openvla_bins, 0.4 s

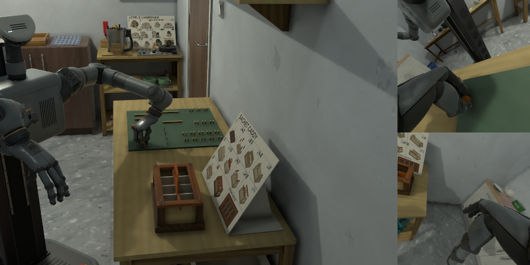R -399 145 1153, -2 91 40, 87 22 -44, 96, tips 17 -13 122, 29 106 123, 6 107 125, -18 107 121. L -255 44 1994, -2 92 40, 77 -24 58, 13, tips 17 -28 124, 24 -57 125, 6 -58 124, -13 -40 66. Base. Camera 879, 2 -91 -40

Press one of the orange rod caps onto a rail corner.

128 128 128 128 128 128 255 128 128 128 128 128 128 128 128 128 128 128 128 127 123 125 128 128 128 0 129 122 127 129 129 127 128 131 127 128 128 125 128 128 128
